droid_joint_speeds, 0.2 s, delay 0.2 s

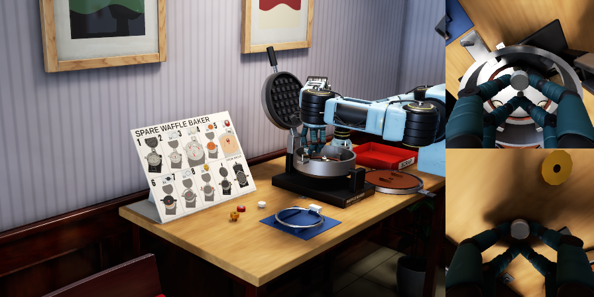R joints 80 34 -96 74 -95 76 -10, 555 -193 15, 1 0 -100, -62 -78 -1, 21, tips 19 -19 130, 19 19 130, -19 7 130, -19 -6 130. L joints 93 16 -90 76 -88 92 29, 521 38 155, 0 1 -100, 86 -51 0, 17, tips 19 17 129, 19 -17 130, -19 -5 130, -19 5 130. Torso joints 666. Base. Camera -495 1502 664, 68 -68 -28, -71 -71 1

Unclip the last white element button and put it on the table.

[0.08, 0.04, 0.03, 0.07, 0.03, 0.09, 0.01, 0.24, 0.000, -0.116, 0.005, 0.000, 0.144, -0.001, 0.000, 0.155, 0.000, 0.000, -0.152, -0.001, -0.09, 0.47, -0.04, 0.08, -0.08, -0.08, -0.46, 0.97, 0.000, 0.006, 0.005, 0.000, -0.015, 0.010, 0.000, -0.016, 0.010, 0.000, 0.016, 0.010, 0.000, 0.000, 0.000, 0.00]
